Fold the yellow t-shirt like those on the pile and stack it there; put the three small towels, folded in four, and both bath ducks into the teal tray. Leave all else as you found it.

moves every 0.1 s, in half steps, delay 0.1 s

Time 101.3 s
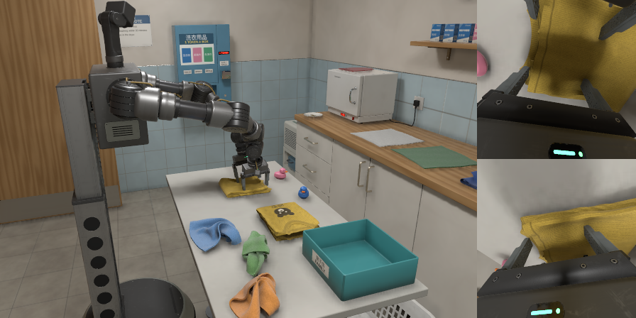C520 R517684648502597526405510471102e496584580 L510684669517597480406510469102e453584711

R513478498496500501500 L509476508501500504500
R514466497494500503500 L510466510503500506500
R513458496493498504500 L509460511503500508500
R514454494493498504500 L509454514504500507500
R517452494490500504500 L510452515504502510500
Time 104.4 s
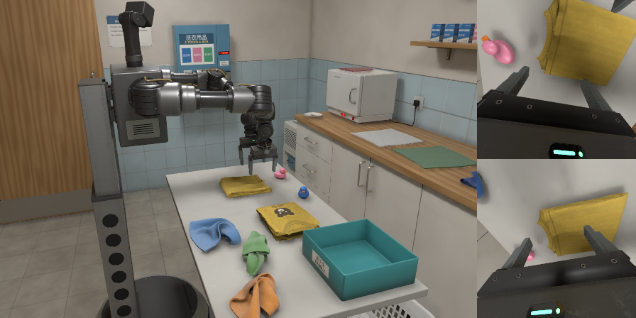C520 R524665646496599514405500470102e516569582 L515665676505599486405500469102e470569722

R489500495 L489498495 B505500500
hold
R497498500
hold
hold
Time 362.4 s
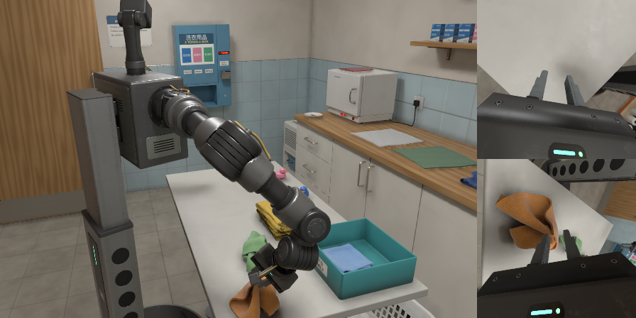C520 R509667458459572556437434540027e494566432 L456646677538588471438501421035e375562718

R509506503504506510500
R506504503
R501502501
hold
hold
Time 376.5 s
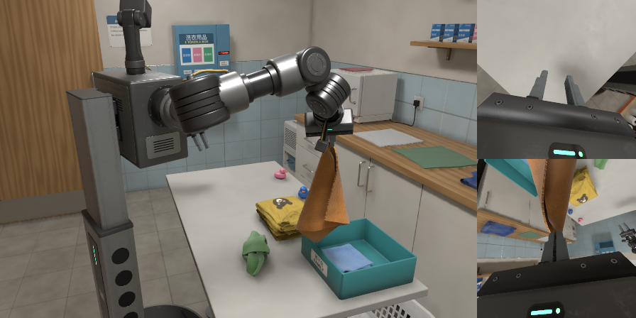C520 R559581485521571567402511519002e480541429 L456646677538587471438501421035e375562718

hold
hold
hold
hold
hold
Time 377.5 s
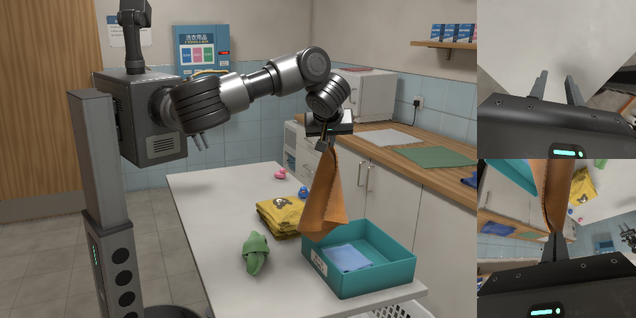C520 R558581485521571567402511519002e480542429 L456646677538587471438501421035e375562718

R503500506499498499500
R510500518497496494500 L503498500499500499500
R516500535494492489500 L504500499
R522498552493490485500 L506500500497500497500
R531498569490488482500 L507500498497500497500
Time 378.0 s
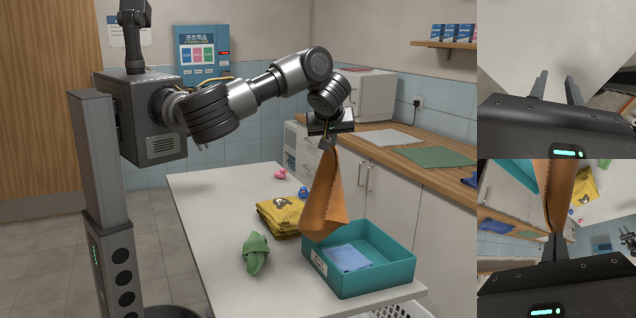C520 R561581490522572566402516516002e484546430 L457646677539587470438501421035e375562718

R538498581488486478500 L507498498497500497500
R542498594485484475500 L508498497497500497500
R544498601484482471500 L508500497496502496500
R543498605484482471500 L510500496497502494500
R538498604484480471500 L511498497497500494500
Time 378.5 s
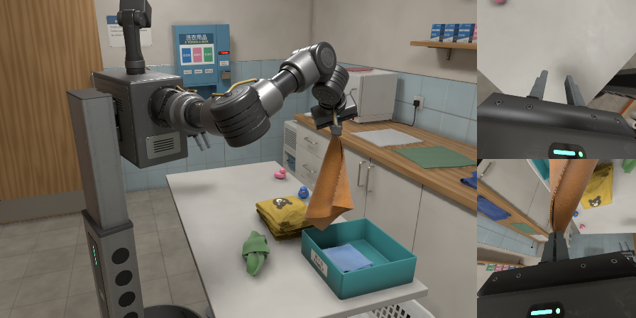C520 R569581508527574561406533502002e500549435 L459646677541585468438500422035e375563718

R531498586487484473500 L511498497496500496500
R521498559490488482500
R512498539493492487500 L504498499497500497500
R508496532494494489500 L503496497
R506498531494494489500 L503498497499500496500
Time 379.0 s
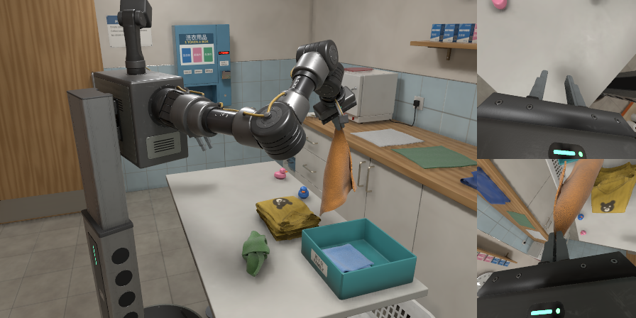C520 R576581527534575557414550486002e520561449 L461646676544583465438500422035e375564718

R506496531496494490500 L503500497
R509498537494492489500 L504500499
R512500559490488482500 L510498498497500497500
R512500579485482475500 L514498497494502494500
R508498589483480472500e545482557 L514498497493502493500
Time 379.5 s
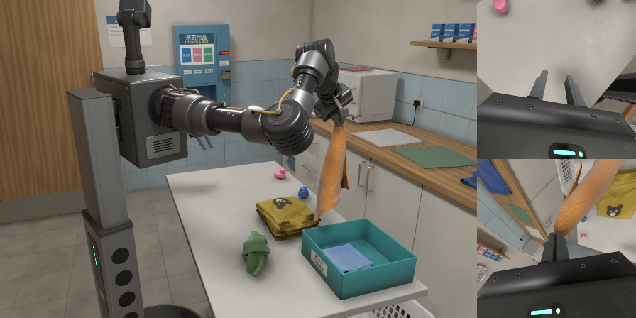C520 R579580538539574555422558476002e527561455 L462645675546581464438501422035e375565718

R501496590484480471500e539474557 L514498497496502493500
R494496586484482471500e535472553 L513498496496500493500
R487498582484478471500e530470552 L515496493494500492500
R480500578486474478500e526468551 L515498493493500493500
R473500577486470483500e522462549 L517496494493500493500
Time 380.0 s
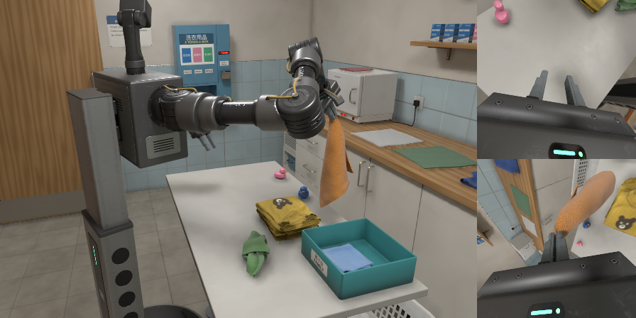C520 R578580559547572552443569455002e537555469 L466645674550577460437500423035e375567718

R469500578486466489500e521462551 L515496496493502493500
R464500580484464490500e518454553 L515496496494502492500
R463500581486464492500e516454558 L517498494494500492500
R463500578484466490500e514450558 L518496495494500492500
R463502576484466490500e512456559 L517496494493500493500
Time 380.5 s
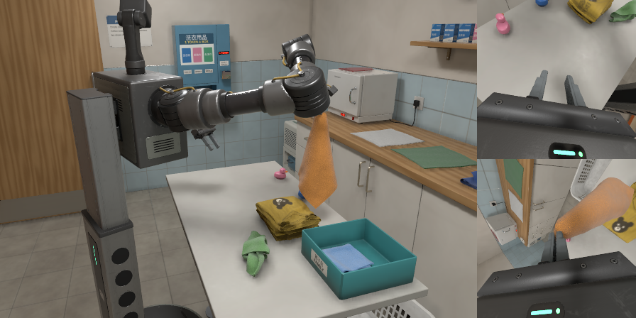C520 R571580578539574555465567434002e542545481 L470644673554571455436500423035e376569718

R461502574486466489500e512464565 L517496494493502493500
R460502573486464492500 L517498494494502492500
R459500571486464492500 L515496496494500492500
R461500568484464490500 L514498494494500492500
R460500567486466489500e504474571 L515496496493500493500
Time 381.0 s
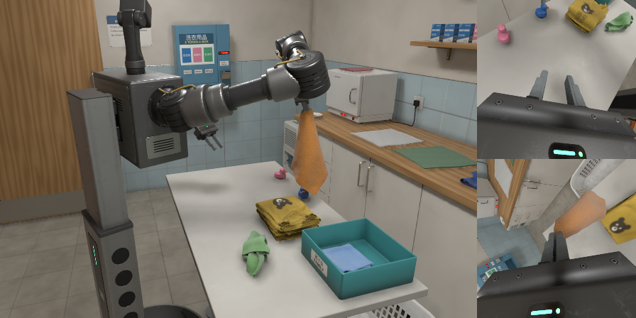C520 R561581596528579555492559419002e545537497 L474643671558565451436500424035e377572717

R460502564486466489500e497462564 L517496494494502494500
R458502560486464492500e492460562 L517496494494500494500
R461502554483464492500 L515498493496500493500
R461502549484466493500 L514498494494500492500
R458506546482466493500 L514496497494502492500
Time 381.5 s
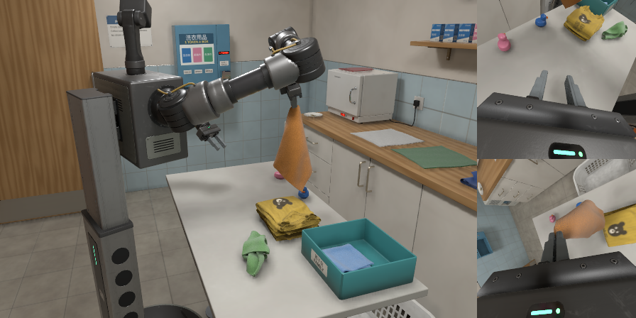C520 R552581611519584551521547414002e544529514 L478643670561560448435500424035e379574717

R457510544482468493500 L514496497494502494500
R453514543480468495500 L513498496494500494500
R448516539480466495500e480476570 L513498496496500493500
R444518535480466495500e473464565 L511498497496500493500
R442520531480466495500e470464566 L510496496
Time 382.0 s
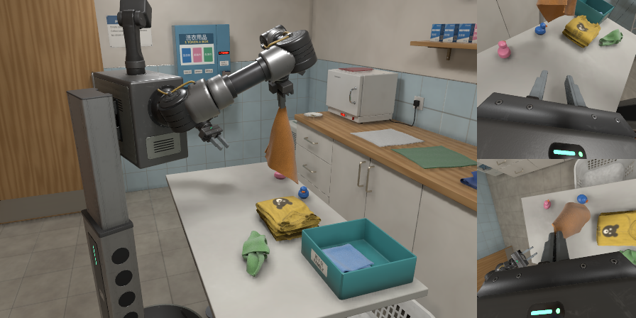C520 R541584622510591541547532417002e542525531 L481642669564554445434500424035e380577717

R441522529482468496500e471476567 L510496496496500496500
R442524525482468496500 L510498496496500496500
R442524522482468496500 L508498497496500496500
R447524518482470496500 L508498497497500497500
R452522515484474496500 L507498498497500497500
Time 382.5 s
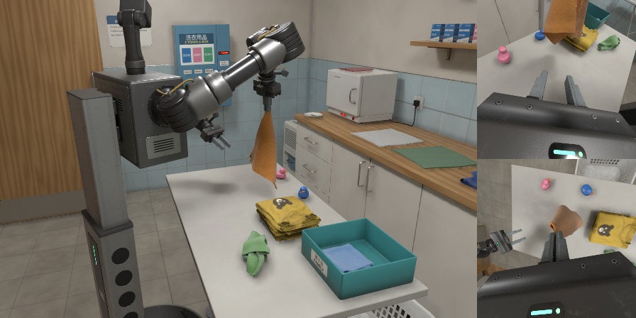C520 R527590628504596528568517429002e535519547 L484641668565550443434500425035e381578717

R462516510487480496500 L506498497497502497500
R469512506491484497500 L506498497
R480508503493488499500 L504498496500500497500
hold
R497502500 L500500500
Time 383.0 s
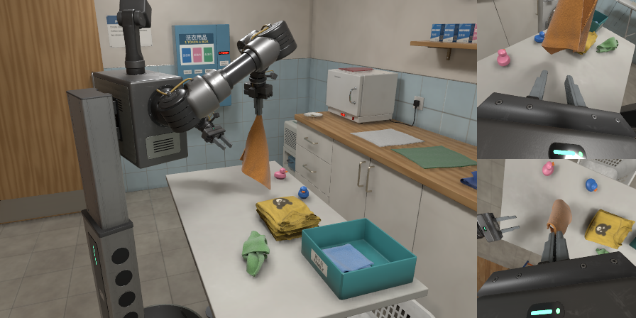C520 R519593630503598520578510439002e530518557 L485641668566547442434500425035e382579716

hold
L500500500
hold
hold
hold
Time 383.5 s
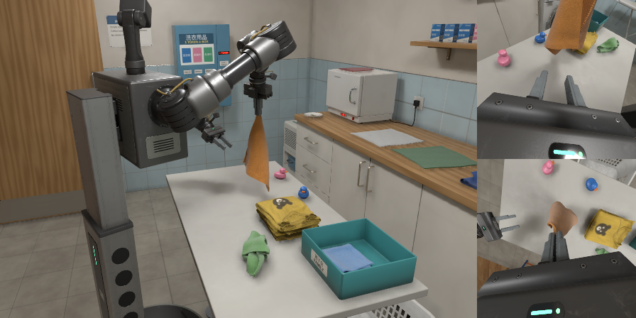C520 R519594631503598519578510439002e530518557 L485641668566547442434500425035e382580716

hold
hold
hold
hold
hold
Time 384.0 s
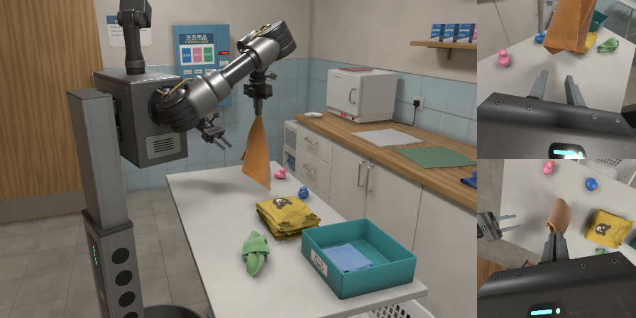C520 R519594631503598519578510439002e530518557 L485641668566547442434500425035e382580716

hold
hold
hold
hold
hold
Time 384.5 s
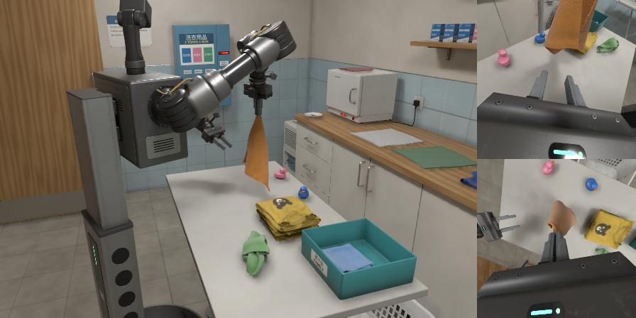C520 R519594631503598519578510439002e530518557 L485641668566547442434500425035e382580716

hold
hold
hold
hold
hold
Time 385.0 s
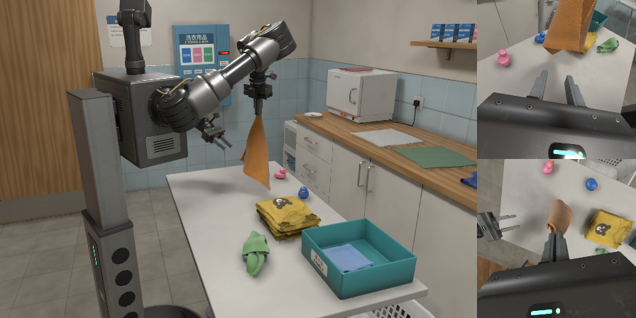C520 R519594631503598519578510439002e530518557 L485641668566547442434500425035e382580716

hold
hold
hold
hold
hold
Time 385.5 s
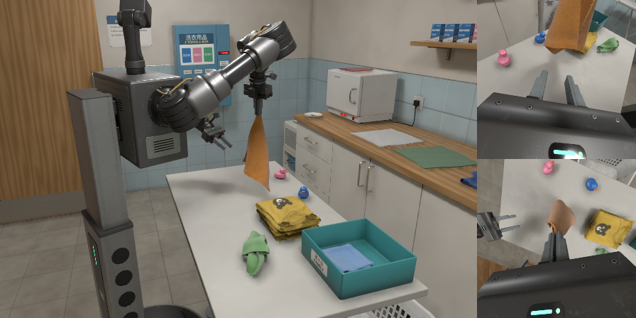C520 R519594631503598519578510439002e530518557 L485641668566547442434500425035e382580716

hold
hold
hold
hold
hold
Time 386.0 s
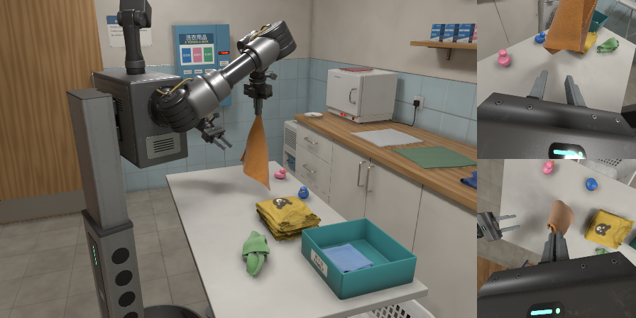C520 R519594631503598519578510439002e530518557 L485641668566547442434500425035e382580716

hold
hold
hold
hold
hold
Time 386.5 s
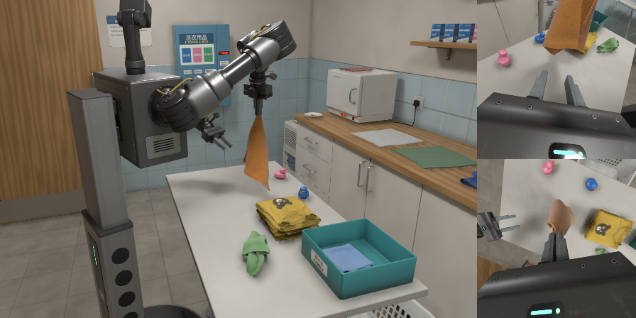C520 R519594631503598519578510439002e530518557 L485641668566547442434500425035e382580716

hold
hold
hold
hold
hold
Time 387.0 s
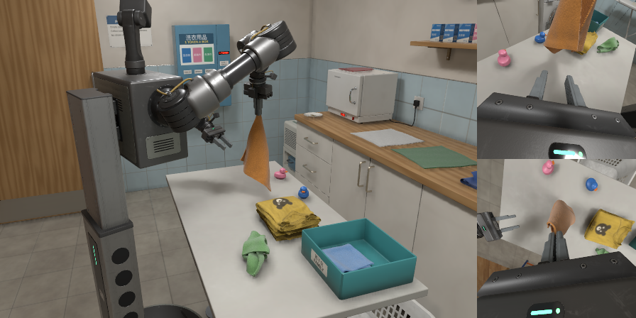C520 R519594631503598519578510439002e530518557 L485641668566547442434500425035e382580716

hold
hold
hold
hold
hold
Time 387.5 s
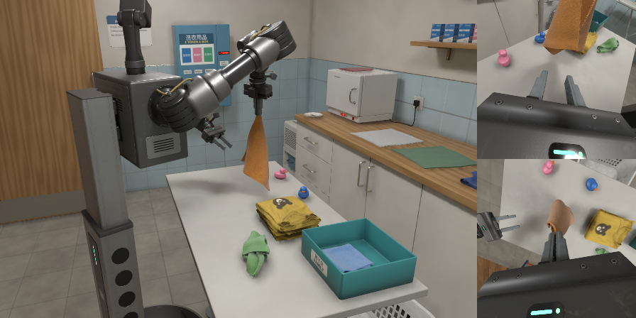C520 R519594631503598519578510439002e530518557 L485641668566547442434500425035e382580716

hold
hold
hold
hold
hold
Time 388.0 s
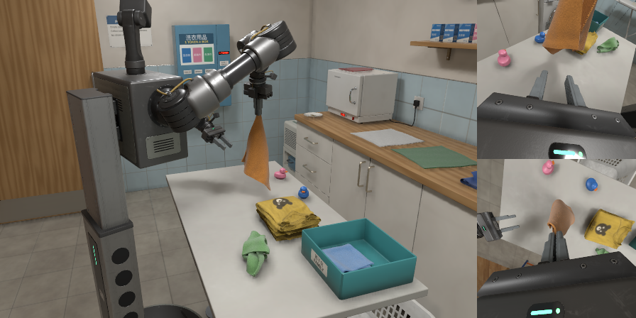C520 R519594631503598519578510439002e530518557 L485641668566547442434500425035e382580716

hold
hold
hold
hold
hold
hold
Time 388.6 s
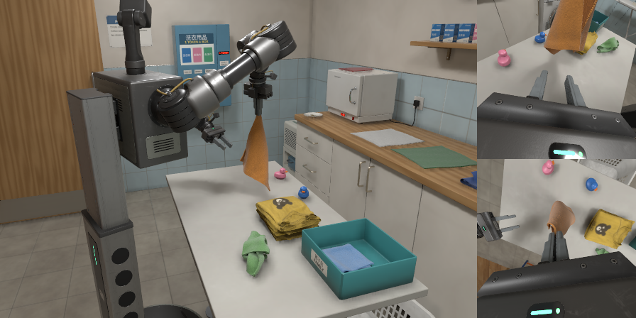C520 R519594631503598519578510439002e530518557 L485641668566547442434500425035e382580716

hold
hold
hold
hold
hold
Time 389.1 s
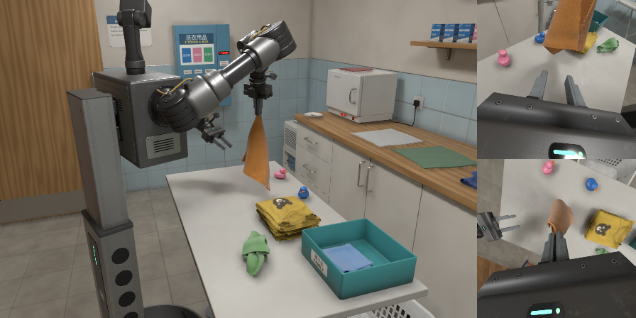C520 R519594631503598519578510439002e530518557 L485641668566547442434500425035e382580716

hold
R500500500501504499500e496492499 L499500499
R500500500501506496500e492486500 L499500496500498500500
R501498499501510496500 L498498493500496500500
R500498500500514494500e489484503 L497498492500494500500
R503500500501518493500 L496500490500494500500
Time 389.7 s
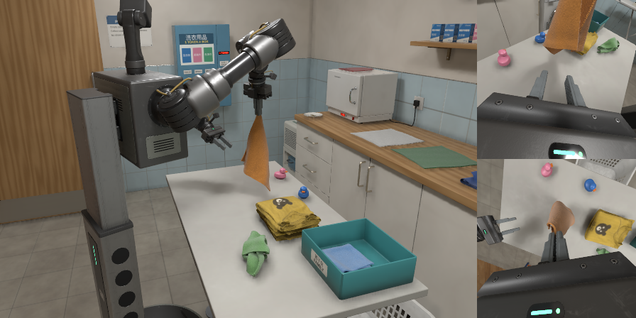C520 R519594631505598520576509436002e529517557 L485641667567547443435500424035e382580716

R503500500503518491500 L496500487500492500500
R503500500503520491500 L496500487500492500500
R503500500501524490500 L496500487500490500500
R503500500501526490500e473480516 L496500485500490500500
R504500501503528489500e468472516 L496500485499490499500
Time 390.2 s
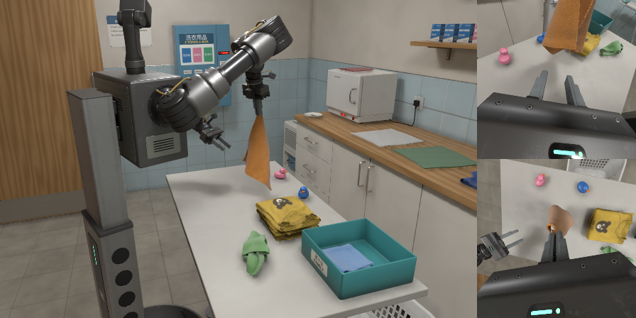C520 R520594631515597520565506424002e526514559 L484641665571547447440500420035e379581716

R503498500503528489500 L493498485500490500500
R503498500503530489500 L493498485500490500500
R504500499503530486500e466480523 L494500483500488500500
R504500499503530486500e458474526 L495502482500488500500
R504500499503530486500 L494500480500488500500
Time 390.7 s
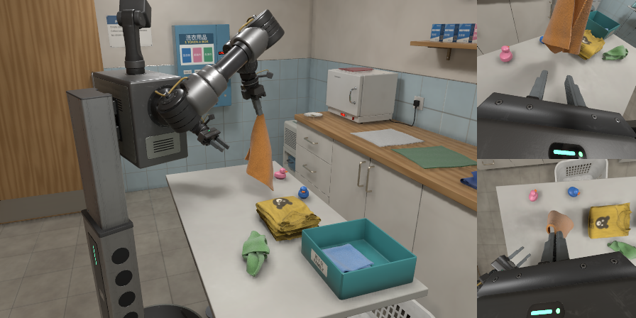C520 R521594631528595517545502411002e519510564 L483641661575547454447500415035e377583716

R503498500503530489500e459482527 L493500482500488500503
R503500500503530489500 L493500485500488500500
R504498499503530489500e454482528 L494500483500490500500
R503500497503530489500e452484529 L494498483500490500500e501504499
R503498497503528489500 L494500483500490500500
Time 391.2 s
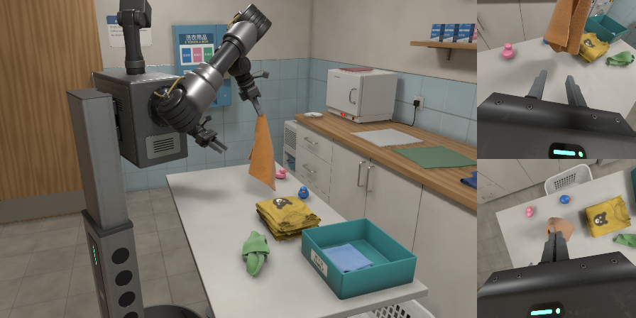C520 R522594631541591510522501402002e510505571 L481641657579547461456500410038e376585715

R501498499503528489500 L494498486500490500500
R503500497503526489500 L494502486500490500500
R503500497501524490500 L496500487500492500500
R503500497503520491500e468498522 L496500487500492500500
R501500499501518493500e463492518 L497498489500492500500
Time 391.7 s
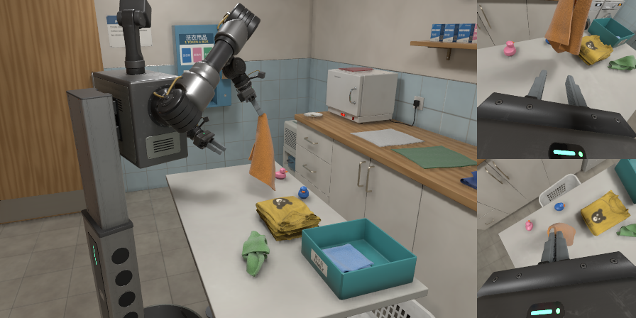C520 R522594630550586502500502400002e502505577 L480641653582547468463500407038e377588715

R499498499501516493500 L497500489500494500500
R499498499501514496500 L497500492500496500500
R501500499501510496500 L498500493500496500500
R504500499500506497500
R501500499
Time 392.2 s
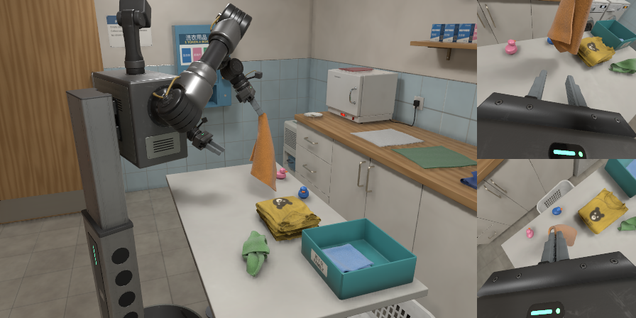C520 R522593630554584496488503401002e496505581 L479641651583547472468500405038e377590714

hold
hold
hold
hold
hold
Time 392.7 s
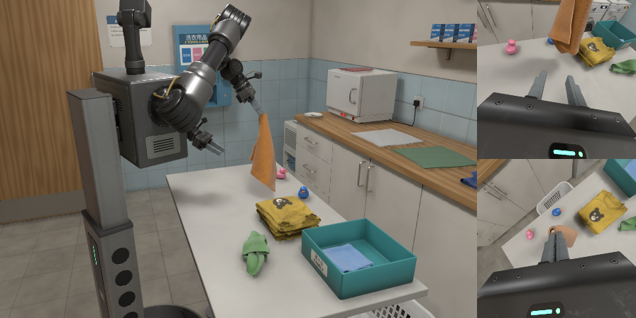C520 R522593630555583495487503401002e495505582 L479641651584547472469500405038e377590714

hold
hold
hold
hold
hold
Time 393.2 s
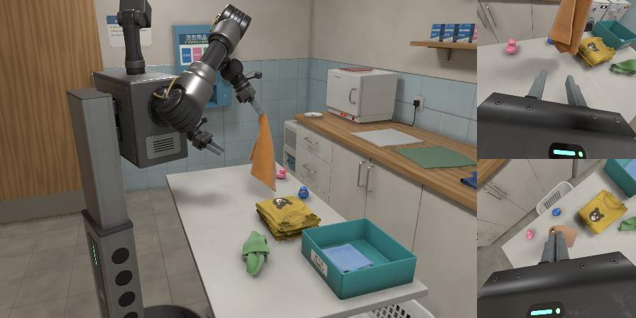C520 R522593630555583495487503401002e495505582 L479641651584547472469500405038e377590714

hold
hold
hold
hold
hold
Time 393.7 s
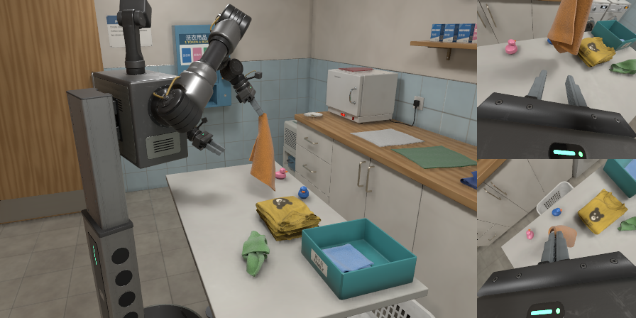C520 R522593630555583495487503401002e495505582 L479641651584547472469500405038e377590714

L501498496500498500500
L505496489499494499500
L510492481500492497500
L512492476500488497500
L518490470500484497500
L522490466500480497500
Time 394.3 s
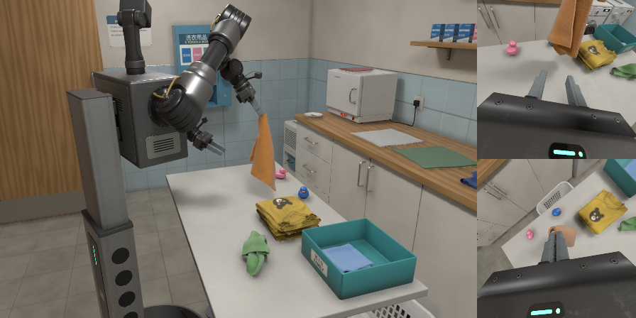C520 R522593630555583495487503401002e495505582 L481640648585546476473500404038e380593713

L528488466500480497500
L528490468500480497497
L526494470500478497497
L526496473500478497497
L528498477500478497500e527610423
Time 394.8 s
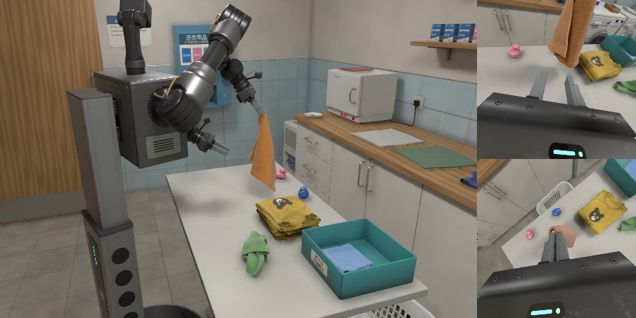C520 R522594630555583495487503401002e495505582 L487638640589544491489500401035e390608706

L531498480500478497500e521628398
L532500481500478497500
L535502484501478499500
L538504490501478499500
L540506494501478499500
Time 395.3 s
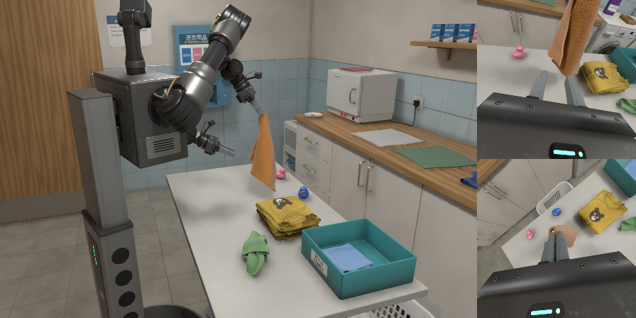C520 R522594630555583495487503401002e495505582 L494637635590543506506500400035e396638679

L537506497501478499500
L530508498501480499500e526542367
L523506500501486499500e516526401
Re496496499 L516504501501490499500e506514433
L509502503
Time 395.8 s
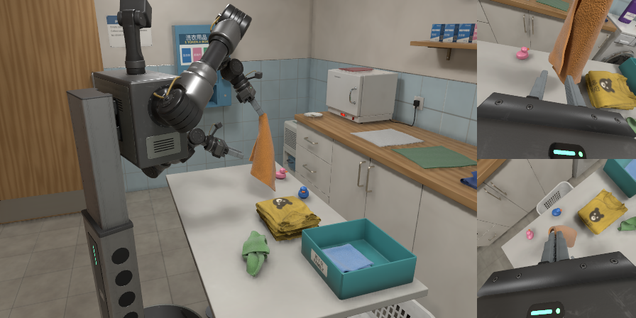C520 R523594630555583495487503401002e495505582 L502639633588543519521500402035e402653645

hold
hold
hold
hold
hold
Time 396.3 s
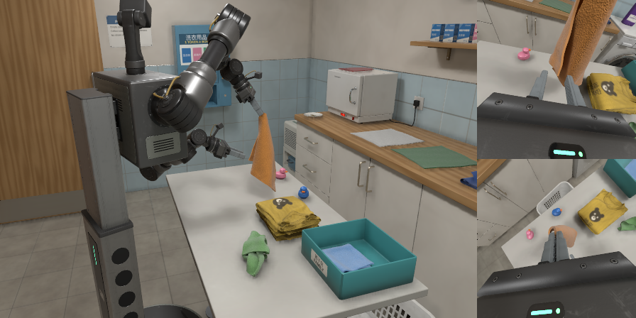C520 R522594630555583495487503401002e495504582 L503639633588542521523500403035e402654642

hold
hold
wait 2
L509502503
L518506504
L528512508
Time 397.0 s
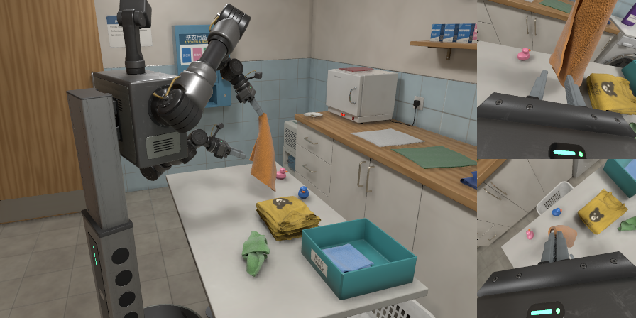C520 R522593630555583495487503401002e495504582 L504639633588542521523500403035e402654642

L534516511
L537518514
L537518511500500500500
L531514508
L524510507
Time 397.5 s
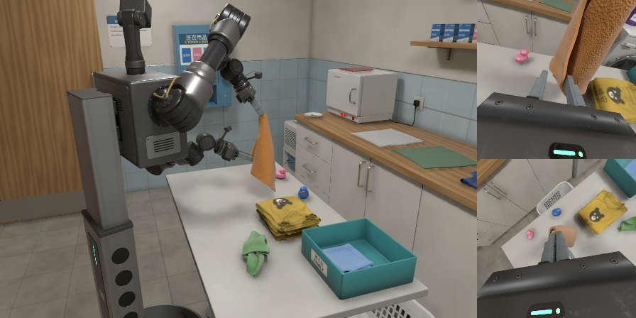C520 R522594630555583495487503401002e495504582 L512643636588542522524500403035e404651651

L514506505
hold
hold
L499498499500500500465
hold
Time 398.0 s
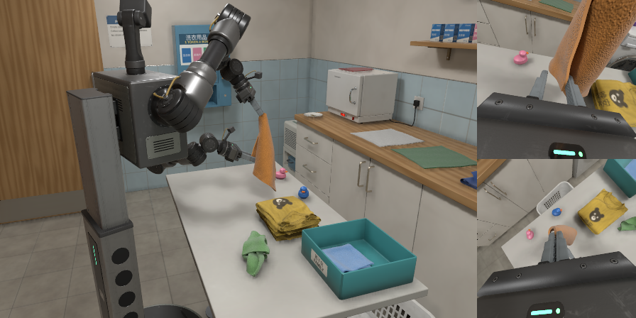C520 R522593630555583495487503401002e495504582 L515644637588542521524500403035e405650653

hold
hold
hold
hold
hold
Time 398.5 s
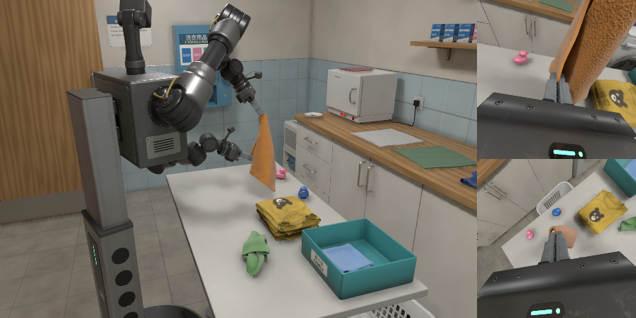C520 R522593630555583495487503401002e495504582 L515644637588542521524500403003e405650653

hold
hold
hold
hold
hold
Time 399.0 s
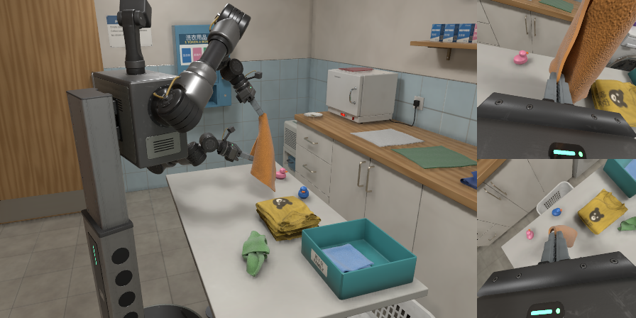C520 R522593630555583495487503401002e495504582 L515644637588542521524500403003e405650653

hold
hold
hold
hold
hold
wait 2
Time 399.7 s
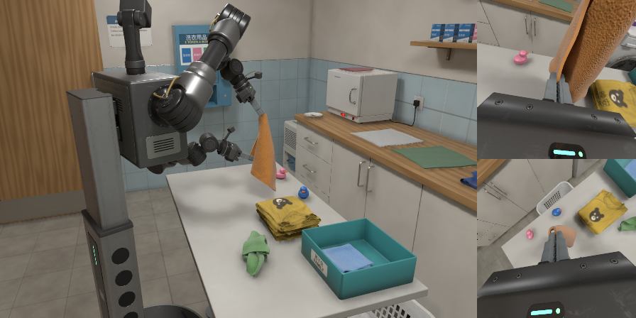C520 R522593630555583495487503401002e495504582 L515644637588542521524500403003e405650653

hold
hold
hold
hold
hold
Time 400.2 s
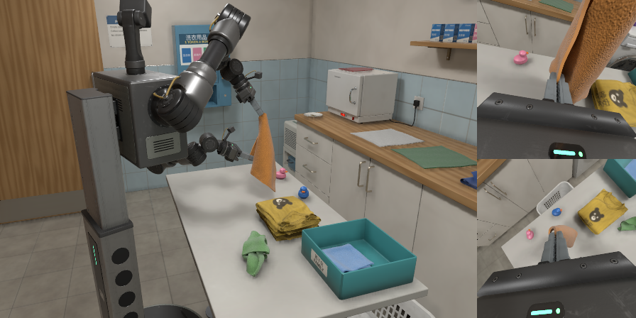C520 R522593630555583495487503401002e495504582 L515644637588542521524500403003e405650653

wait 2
L501500499e515482534
Le529462570
Le542444591
Le547436587
Le551430580
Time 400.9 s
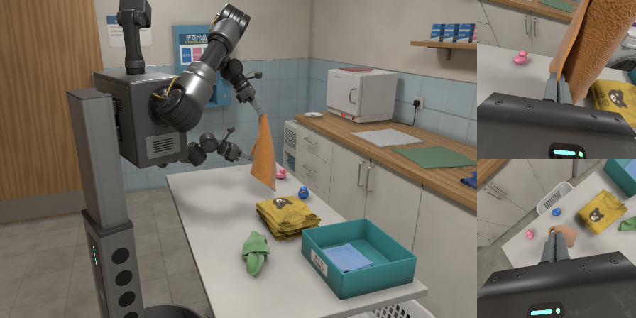C520 R522593630555583495487503401002e495504582 L515644637588542522524500403003e410644663

Le553426571
Le555424561
L499498499e557420553
Le560414544
Le561412537
